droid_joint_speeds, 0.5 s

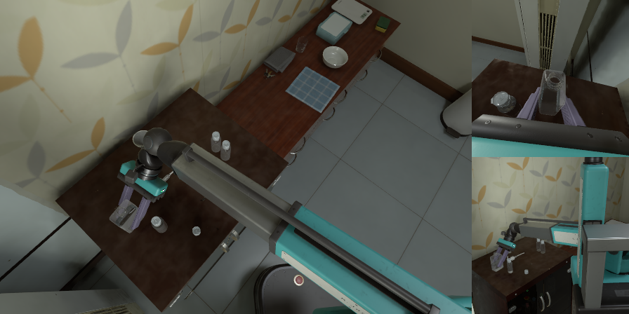R joints -48 78 256 -135 85 -102, 411 676 50, -56 43 -70, 61 79 -1, 46. Torso joints 661. Camera 215 426 896, 41 -9 -91, -8 -100 6

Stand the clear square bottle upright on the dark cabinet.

[0.00, -0.02, 0.002, 0.00, -0.02, -0.03, 0.68, 0.000]
